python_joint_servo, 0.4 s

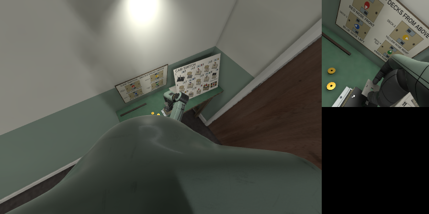R joints 34 5 96 29 -77 -51, 541 -175 120, 1 0 -100, 95 30 1, 12, tips 19 34 149, 20 77 150, 8 54 76, -13 52 68. Torso joints 805. Camera 92 -14 965, 44 -10 -89, -22 -98 0
arm.servo_j([0.587, 0.092, 1.678, 0.507, -1.349, -0.894])
arm.gripper.move(0.012)
arm.move_thumb(0.019, 0.034, 0.149)
arm.move_index(0.020, 0.077, 0.150)
arm.move_middle(0.008, 0.054, 0.076)
arm.move_ring(-0.013, 0.052, 0.068)
torso.move(0.805)

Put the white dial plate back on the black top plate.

arm.servo_j([0.647, 0.054, 1.714, 0.524, -1.369, -0.934])
arm.gripper.move(0.000)
arm.move_thumb(0.020, 0.042, 0.147)
arm.move_index(0.021, 0.069, 0.148)
arm.move_middle(0.008, 0.053, 0.077)
